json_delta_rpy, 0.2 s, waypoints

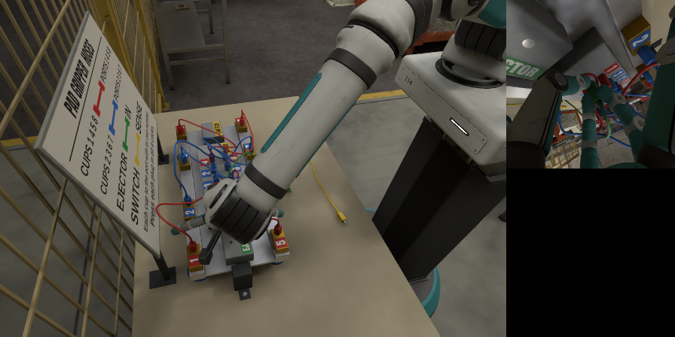R 658 115 128, 2 -64 -77, -2 -77 64, 14, tips 0 -14 146, 112 -36 130, 11 10 147, -11 10 147, -113 -37 129. Base. Camera 695 518 668, -16 -67 -73, -97 22 1

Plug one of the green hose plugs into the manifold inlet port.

{"arm": {"position": {"x": -9.8, "y": 0.3, "z": 3.0}, "grip": 0.15, "thumb": {"thumb_x": 0.0, "thumb_y": -0.5, "thumb_z": 0.4}, "index": {"index_x": 1.7, "index_y": -0.5, "index_z": -1.8}, "middle": {"middle_x": -37.9, "middle_y": -4.8, "middle_z": -20.9}, "ring": {"ring_x": 37.0, "ring_y": -5.9, "ring_z": -21.9}, "little": {"little_x": 0.0, "little_y": 0.1, "little_z": 0.1}}, "base": {"forward": 0.0, "left": -0.2, "turn_left": 0.0}}
